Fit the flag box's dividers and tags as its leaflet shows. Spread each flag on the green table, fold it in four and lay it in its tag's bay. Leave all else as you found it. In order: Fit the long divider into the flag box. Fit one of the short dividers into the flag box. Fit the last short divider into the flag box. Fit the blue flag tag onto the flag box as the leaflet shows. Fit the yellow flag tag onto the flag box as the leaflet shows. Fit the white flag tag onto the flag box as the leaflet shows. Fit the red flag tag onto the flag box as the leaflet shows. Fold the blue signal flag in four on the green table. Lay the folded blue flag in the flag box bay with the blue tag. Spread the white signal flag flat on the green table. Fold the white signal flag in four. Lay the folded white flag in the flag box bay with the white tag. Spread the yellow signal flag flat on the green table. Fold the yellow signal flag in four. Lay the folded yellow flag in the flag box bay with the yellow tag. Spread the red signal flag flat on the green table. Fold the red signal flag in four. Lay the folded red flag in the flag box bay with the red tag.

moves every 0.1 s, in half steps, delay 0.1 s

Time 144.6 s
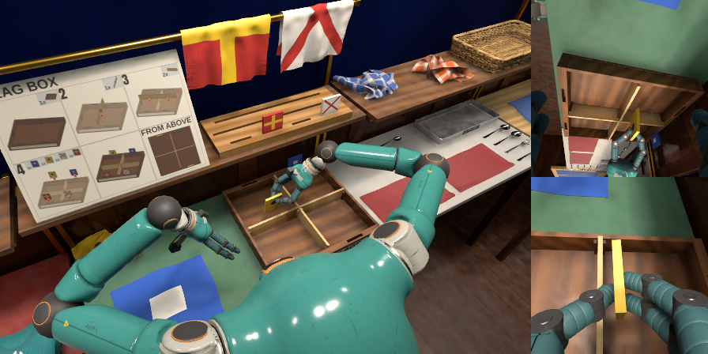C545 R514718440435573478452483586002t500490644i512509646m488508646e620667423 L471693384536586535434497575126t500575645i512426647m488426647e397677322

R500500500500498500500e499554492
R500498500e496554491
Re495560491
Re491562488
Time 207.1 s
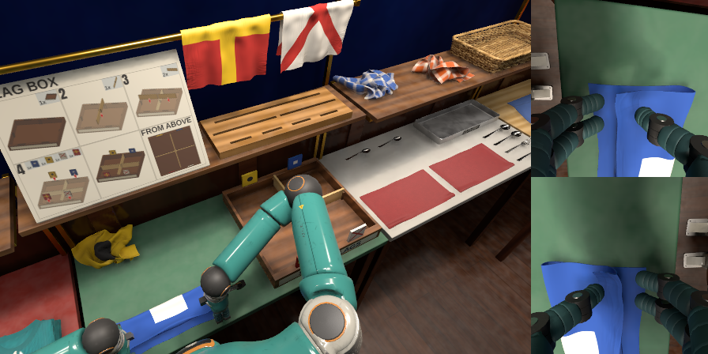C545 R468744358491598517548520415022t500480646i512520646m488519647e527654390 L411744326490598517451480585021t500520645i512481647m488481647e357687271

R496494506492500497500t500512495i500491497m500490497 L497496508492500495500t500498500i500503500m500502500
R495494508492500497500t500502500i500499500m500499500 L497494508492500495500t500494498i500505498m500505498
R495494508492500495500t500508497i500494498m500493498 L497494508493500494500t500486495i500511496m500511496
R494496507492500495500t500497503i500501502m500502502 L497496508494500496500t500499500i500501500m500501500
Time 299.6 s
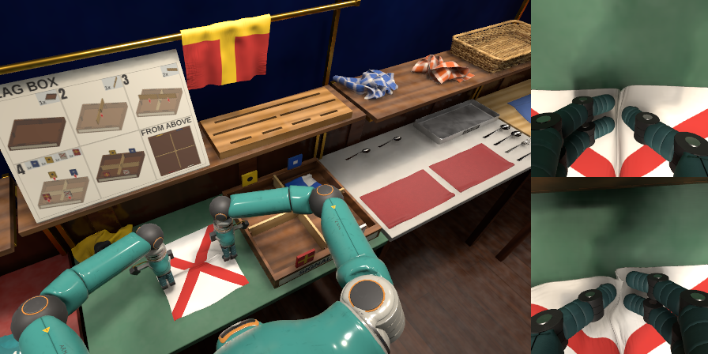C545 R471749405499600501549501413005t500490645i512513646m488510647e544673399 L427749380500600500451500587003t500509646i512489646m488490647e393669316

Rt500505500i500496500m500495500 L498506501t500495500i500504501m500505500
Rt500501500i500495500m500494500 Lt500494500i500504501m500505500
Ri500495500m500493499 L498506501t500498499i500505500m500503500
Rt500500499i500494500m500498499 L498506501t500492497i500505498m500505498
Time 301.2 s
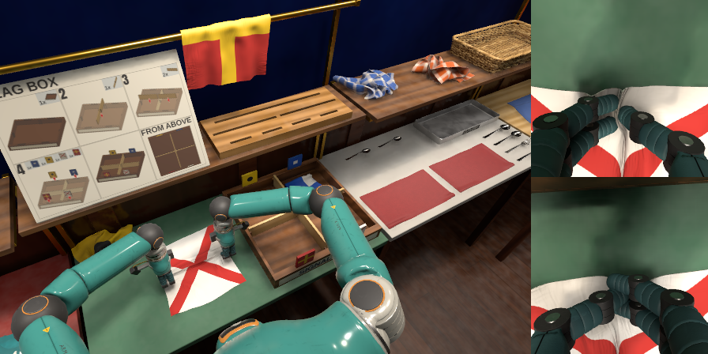C545 R471750405500600500549501413000t500500641i512497643m488497643e544673399 L427749380500600500451500587000t500507646i512492647m488492647e393669316

R500504500
R500506500
R500508500
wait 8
R500498500t500513492i500490494m500492495
R498492501499500498500t500497499i500506500m500507501
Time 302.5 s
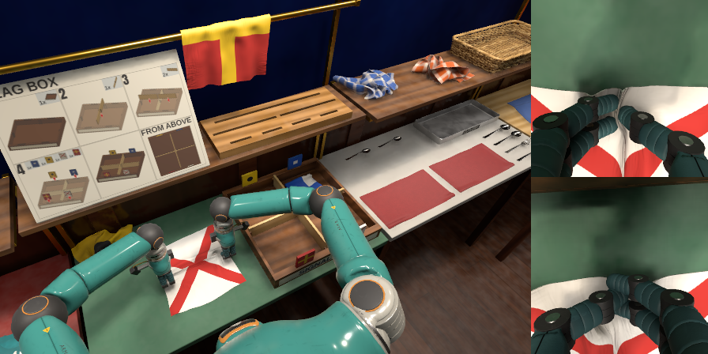C545 R471750405500600501549501413000t500499641i512497643m488497642e544673399 L427749380500600500451500587000t500507646i512492647m488492647e393669316

R498486501t500479504i500524503m500525504
R498482501497500499500t500477505i500529504m500529504
R498482501t500475506i500525504m500526504
R498484501t500486502i500513501
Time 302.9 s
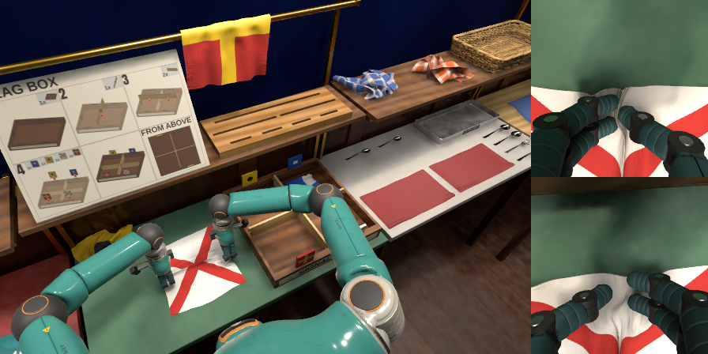C545 R471746405500600499549499413028t500478645i512523647m488523647e544672399 L427749380500600500451500587000t500507646i512492647m488492647e393669316

hold
R500498500
hold
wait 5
R499506503
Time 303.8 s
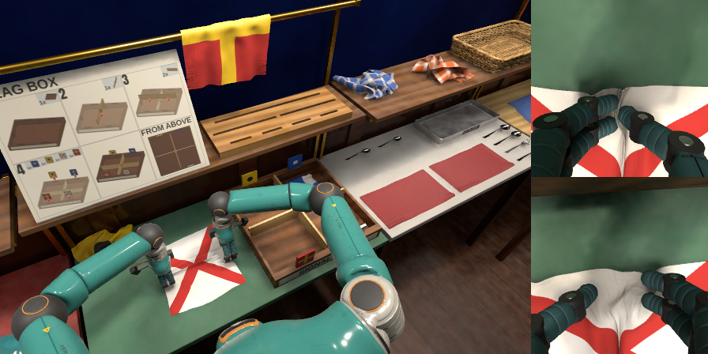C545 R471745405500600499549499413040t500471646i512528647m488528647e544671399 L427749380500600500451500587000t500507646i512492647m488492647e393669316

R495510504
R495512504
R495512504
R496514506
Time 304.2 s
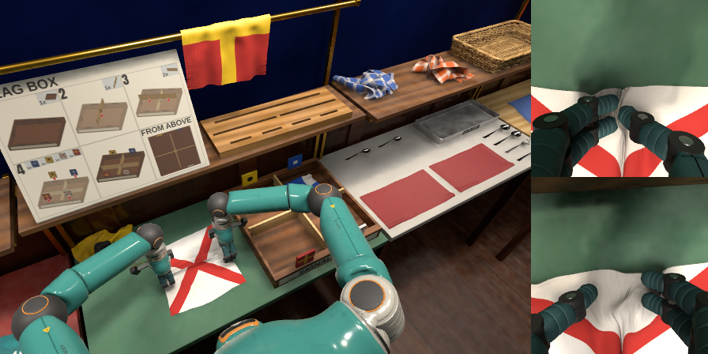C545 R470748406501600499549499413040t500471646i512528647m488528647e543672399 L427749380500600500451500587000t500507646i512492647m488492647e393669316

R495512504
hold
R500502500
R501502502
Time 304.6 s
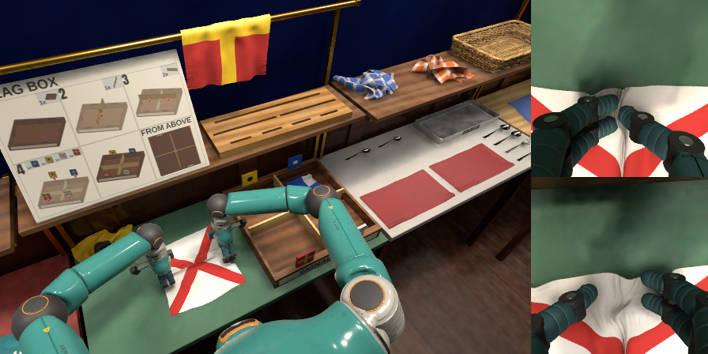C545 R470749406500600499549499413040t500471646i512528647m488528647e542673399 L427749380500600500451500587000t500507646i512492647m488492647e393669316

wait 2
R500502500
R500504500
R500506500
hold
R500506500
Rt500499500
R500508500
hold
Rt500499500
hold
R500506500
hold
Rt500502500i500496500m500497500
Rt500504500i500495500m500495500
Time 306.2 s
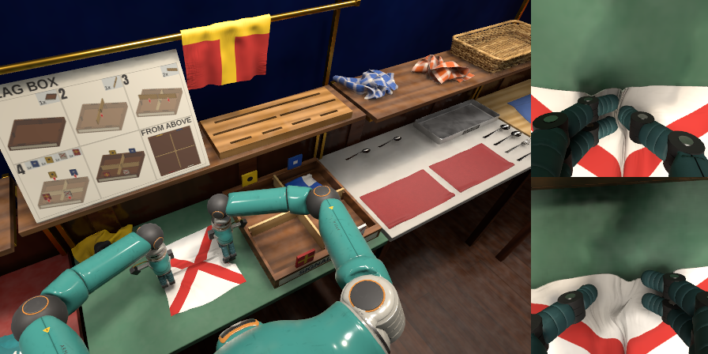C545 R470749407500600499549499413040t500471645i512528647m488528646e542673399 L427749380500600500451500587000t500507646i512492647m488492647e393669316

Ri500495500
Rt500504500i500495500m500495500
Rt500504500i500495500m500496500
Rt500504500i500495500m500496500
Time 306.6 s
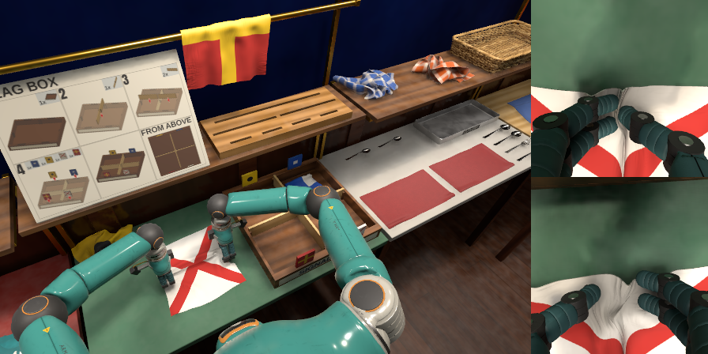C545 R470749407500600499549499413031t500475645i512522647m488523646e542673399 L427749380500600500451500587000t500507646i512492647m488492647e393669316

Rt500504500i500495500m500496500
Rt500504501i500495500m500496501
Rt500504501i500495500m500496501
Rt500504500i500495500m500496500
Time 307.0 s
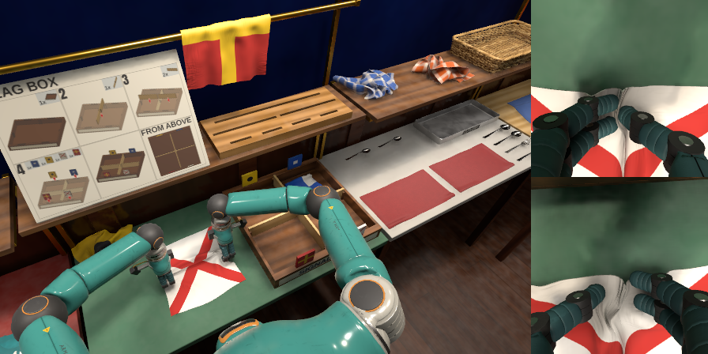C545 R470749407500600499549500413021t500479645i512516647m488519647e542673399 L427749380500600500451500587000t500507646i512492647m488492647e393669316

Rt500505500i500495500m500494500
Rt500505500i500494500
Rt500505500i500494500m500495500
Rt500505500i500494500m500495500
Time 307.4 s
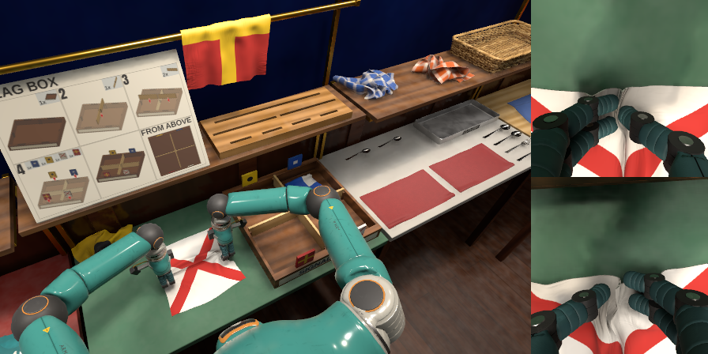C545 R470749407500600499549500413011t500484646i512510647m488515647e542673399 L427749380500600500451500587000t500507646i512492647m488492647e393669316

Rt500505500i500494500m500494500
Rt500505500i500494500m500494500
Rt500505500i500494500m500494500
Rt500505500m500494500
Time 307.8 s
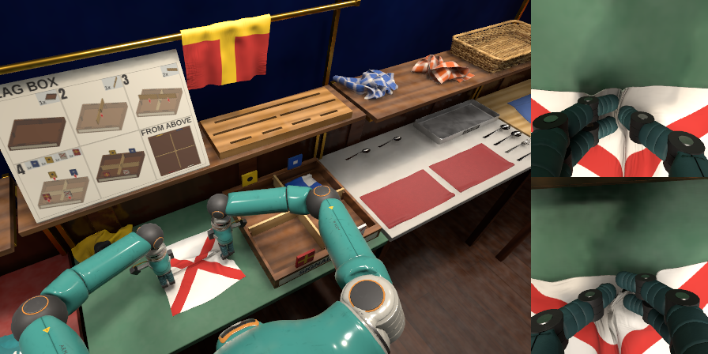C545 R470749407500600499549500413000t500490646i512503647m488509647e542673399 L427749380500600500451500587000t500507646i512492647m488492647e393669316

Rt500505500m500494500
Rt500506500m500494500
Rt500505498i500496498m500496498
Rt500516492i500488494m500487494
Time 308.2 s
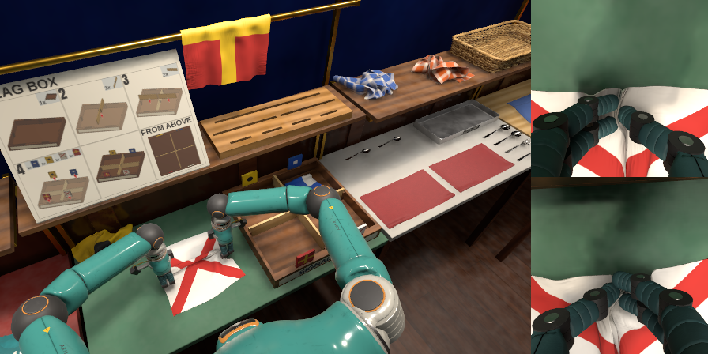C545 R470749407500600499549500413000t500492647i512501648m488506648e542673399 L427749380500600500451500587000t500507646i512492647m488492647e393669316

R502506499t500525484i500481488m500479488
Rt500528482i500479487m500475487
R501506502
hold
Ri500482489
